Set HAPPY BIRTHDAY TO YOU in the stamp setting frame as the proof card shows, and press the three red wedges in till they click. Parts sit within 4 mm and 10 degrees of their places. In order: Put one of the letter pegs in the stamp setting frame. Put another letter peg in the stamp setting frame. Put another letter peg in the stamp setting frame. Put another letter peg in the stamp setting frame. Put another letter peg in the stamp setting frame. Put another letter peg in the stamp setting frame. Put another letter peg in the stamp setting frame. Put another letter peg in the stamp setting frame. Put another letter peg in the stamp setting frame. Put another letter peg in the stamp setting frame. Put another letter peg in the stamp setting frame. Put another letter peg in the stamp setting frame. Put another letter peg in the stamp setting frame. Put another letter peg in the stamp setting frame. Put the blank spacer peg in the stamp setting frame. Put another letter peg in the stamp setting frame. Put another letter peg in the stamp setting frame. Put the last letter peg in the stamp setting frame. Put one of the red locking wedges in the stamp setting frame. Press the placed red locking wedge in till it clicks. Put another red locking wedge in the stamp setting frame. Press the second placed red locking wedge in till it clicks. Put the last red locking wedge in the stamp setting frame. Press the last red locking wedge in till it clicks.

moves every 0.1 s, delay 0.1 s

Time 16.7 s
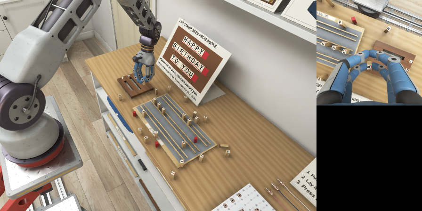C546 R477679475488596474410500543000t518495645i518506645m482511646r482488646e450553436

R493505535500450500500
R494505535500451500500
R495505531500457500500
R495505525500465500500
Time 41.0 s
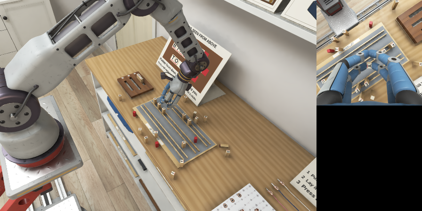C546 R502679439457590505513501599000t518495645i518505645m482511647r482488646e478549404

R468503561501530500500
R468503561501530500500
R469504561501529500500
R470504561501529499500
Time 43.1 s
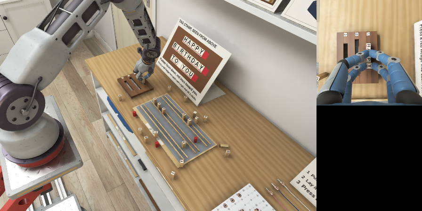C546 R476690493477590537585500552000t518495645i518505645m482511646r482488646e460555430

R499508502
R499506502
R500503501
hold
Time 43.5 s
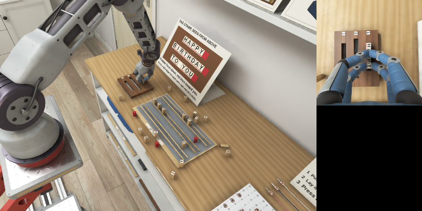C546 R476693494477590537585500552000t518495645i518505645m482511646r482488646e460557431

R500501500
hold
hold
Ri500484492
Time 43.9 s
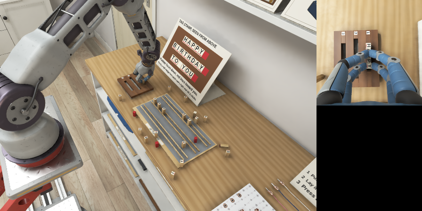C546 R476693494477590537585500552000t518495645i518505645m482511646r482488646e460557431

Rt500505497i500490495m500486494r500515494
R500500500t500496500i500502499m500497498r500505498
Rt500490501i500510501m500505500r500497500
Rt500490502i500511502m500505500r500496500
Rt500493501m500505500r500496500
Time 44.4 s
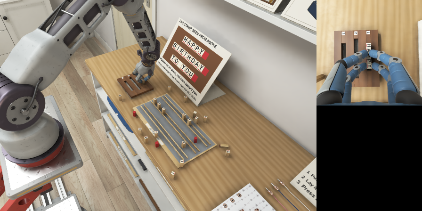C546 R476693494477590537585500552010t518486646i518512646m482515646r482485646e460557431

Rm500503500
Rm500501500r500499500
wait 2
R499499500
hold
R500497500t500498500i500503500m500501500r500498500
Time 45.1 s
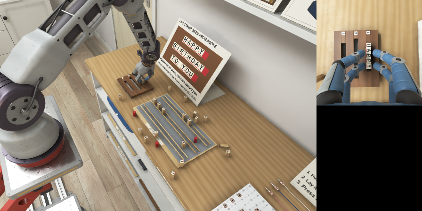C546 R475693494477590537585500552017t518483646i518516647m482517646r482483646e460557430

R501490500
R500483500500499500500i500502500
R499483499500498500500m500501500
R495487495500494500500
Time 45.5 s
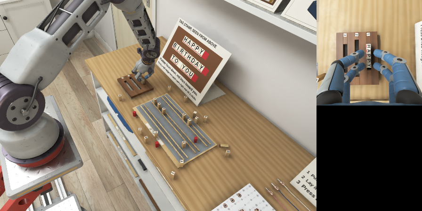C546 R475688494477590537585500553021t518481646i518518647m482518647r482481647e459553429

R487490486500485500500
R478493477500475501500
R469495468500465501500
R463496461499458500500
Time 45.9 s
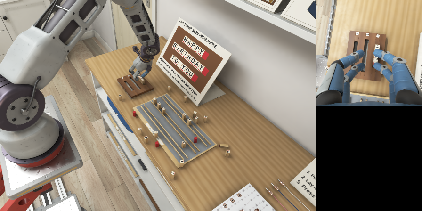C546 R469684487468590530569500573021t518481646i518518647m482518647r482481647e458549427

R460499457499455500500
R461502458499455501500
R466505463499460501500
R473506470500468500500
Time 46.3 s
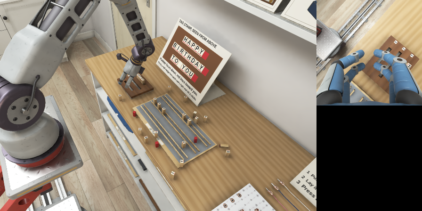C546 R452684469457590506513500599021t518481646i518518647m482519647r482481647e453546428

R482507481500479500500
R491507491499489500500
R497506497
hold
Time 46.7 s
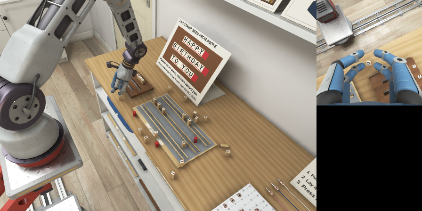C546 R446687462457590494486500599021t518481646i518518647m482519647r482481647e451547430

hold
hold
R500508500
R500515499
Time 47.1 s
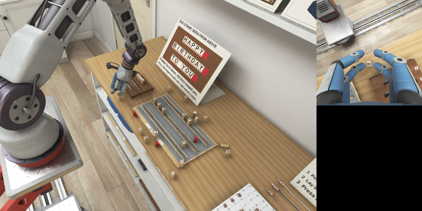C546 R446689462457590494486500599021t518481646i518518647m482519647r482481647e451548431

R500518499
R499515500t500501500i500498500m500498500r500502500
R500510501t500504500i500495500m500495500r500505500
R500504500i500495500
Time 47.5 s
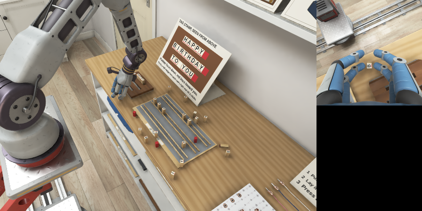C546 R445695462457590494486501599018t518483646i518517647m482517647r482483647e453552433

Rt500504500i500494500m500495500r500505500
R500499500t500504500i500494500m500495500r500505500
R500492500t500504500i500494500m500495500r500505500
R500483500t500504501i500494500m500500499r500500499
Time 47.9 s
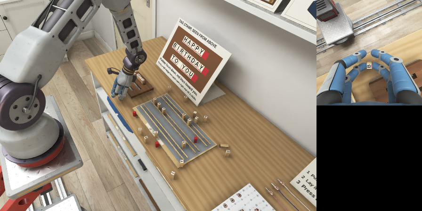C546 R446694461457590494487500599006t518488646i518510647m482513647r482487647e452552433

R500475502500498500500t500504500i500494499m500500499r500500499
R502472504500494500500t500505500
R503475510500484501500t500505500i500497500
R506481517500473501500t500503498i500495498m500495498r500505498
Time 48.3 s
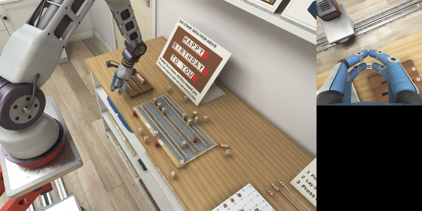C546 R446683463458590490476500597000t518492647i518506647m482514647r482486647e449545430

R508488524500462500500t500507496i500488494m500488495r500512495
R510493528500454500500t500511494i500481490m500481492r500519492
R512497531499451500500t500512493i500481489m500481491r500519491
R512498532499450500500t500512494i500482490
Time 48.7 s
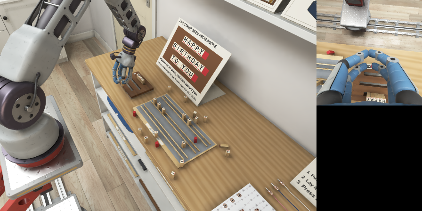C546 R451680474471590467424500565000t518493646i518504646m482512646r482488646e443552439

R512500533500450499500
R512502533500450499500
R512503534500450500500r500518492
R512504533500451500500
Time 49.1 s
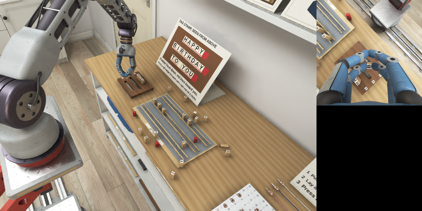C546 R457680487500590456400500499000t518493646i518504646m482512646r482488646e434562447

R511505530500457500500
R508506525500465499500
R505508516501478499500
R502509507501489500500
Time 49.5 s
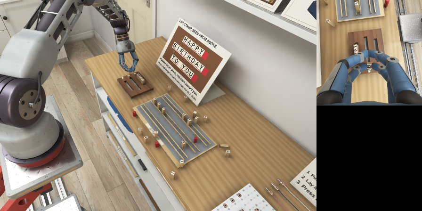C546 R461682497522590462413500451000t518493646i518504646m482512646r482488646e429566451

R501513502
R500516500500499500500
R500514500
R500508500
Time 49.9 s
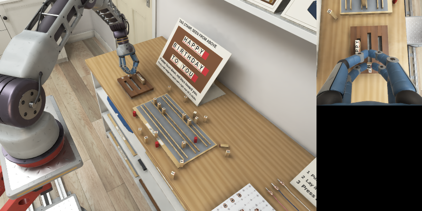C546 R462688498523590462415500448000t518493646i518504646m482512646r482488646e429570452

R500504500
hold
R500500500
hold
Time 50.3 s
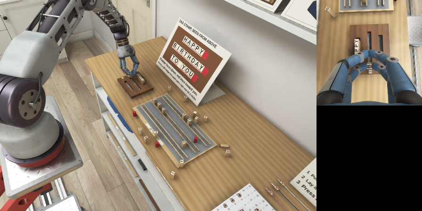C546 R462689498523590463415500448000t518493646i518504646m482512646r482488646e429571452

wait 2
R499501499
R498502499
R499502499
R500502499
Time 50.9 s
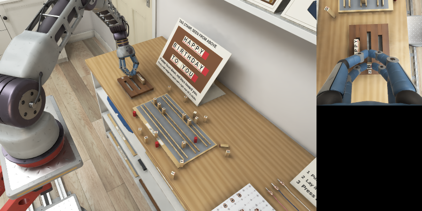C546 R461689498523590463415500448000t518493646i518504646m482512646r482488646e429571452

R500505499
R499508500
R499508502
R499507502
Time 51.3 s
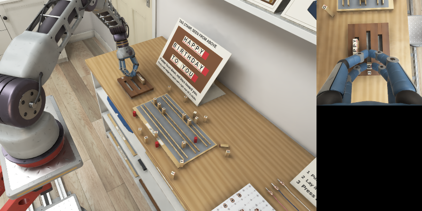C546 R461691497523590462415500448000t518493646i518504646m482512646r482488646e429573453

R499506501
R500504500
R500502500
hold
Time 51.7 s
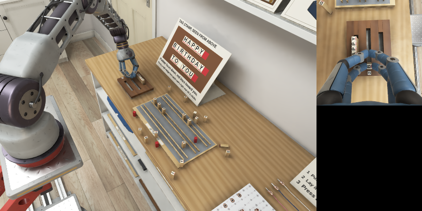C546 R461693498523590463415500448000t518493646i518504646m482512646r482488646e429574453

hold
Rm500482492
Rt500507497i500490494m500487495r500513495
R500500500t500497500i500503499m500497499r500503499
Rt500491501i500512501m500504501r500496501
Rt500491501i500512501m500505501r500495501
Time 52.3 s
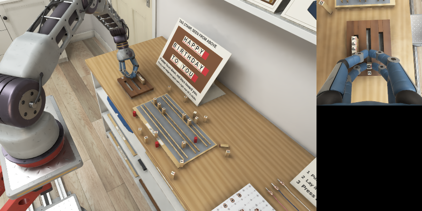C546 R461693498523590463415500448001t518490646i518507645m482513646r482487646e429574453

Rm500505501
Rm500503500
Rm500501500r500499500
hold
hold
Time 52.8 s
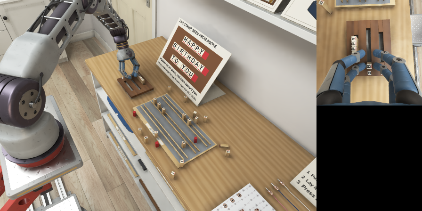C546 R461693498523590463415500448017t518484647i518517646m482517647r482483647e429574453

R500499500
hold
R500497500t500498500i500502500m500501500r500499500
R500490500
R500483500
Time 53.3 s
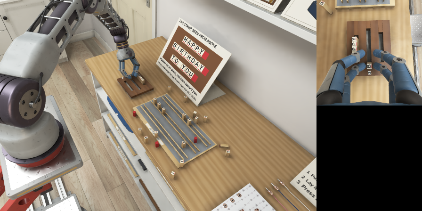C546 R461692498523590463415500448019t518482647i518518646m482518647r482482647e429573453

R501483497m500501500r500499500
R503487492500501500500
R507492478500504500500
R513495464500508500500
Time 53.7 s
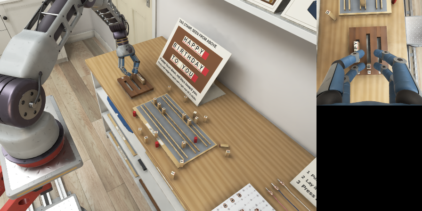C546 R462686494522590462413500450021t518482647i518518647m482518647r482482647e430566450

R518496448500511500500
R521496439500512500500
R523496434500513500500
R524497433499513500500
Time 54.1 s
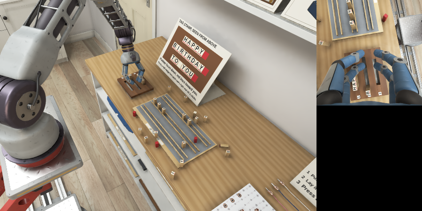C546 R470684470516590460406501465021t518482647i518518647m482518647r482481647e438554442

R523496433499513500500
R522497434500513500500
R523498434500513500500
R523498433499513500500
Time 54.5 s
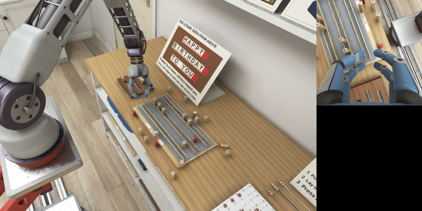C546 R479683442508590457401501483021t518482647i518519647m482518647r482481647e450545430

R523499433499513501500
R523499434500513500500
R523500434500513500500
R522500434499513500500
